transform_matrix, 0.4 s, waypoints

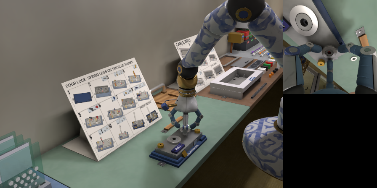R 448 22 863, 1 -1 -100, 29 -96 1, 46, tips 0 -31 132, 26 15 133, -27 16 133. Base. Camera 136 1042 1426, 41 -84 -36, -90 -43 -2
matrix: 0.956 0.294 0.012 0.448 0.294 -0.956 -0.006 0.022 0.010 0.009 -1.000 0.863; gripper: 0.046; thumb: 0.000 -0.031 0.132; index: 0.026 0.015 0.133; middle: -0.027 0.016 0.133
base: 0.000 0.000 0.000

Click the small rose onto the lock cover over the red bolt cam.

matrix: 0.956 0.294 0.011 0.448 0.294 -0.956 -0.005 0.022 0.009 0.009 -1.000 0.869; gripper: 0.043; thumb: 0.000 -0.029 0.132; index: 0.024 0.014 0.133; middle: -0.024 0.014 0.133
